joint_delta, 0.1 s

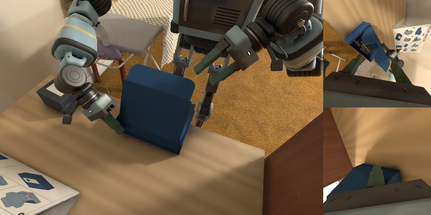R joints 71 28 -81 47 124 -54 0, 589 -166 65, 13 70 -70, -4 -70 -71, 0. L joints 43 20 -31 120 48 -88 93, 451 51 256, 38 -58 -72, 48 -54 69, 82. Torso joints 507. Base. Camera 838 43 565, -60 -17 -78, -33 94 4

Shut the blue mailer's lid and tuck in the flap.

L585416495385528405609500 B500500500
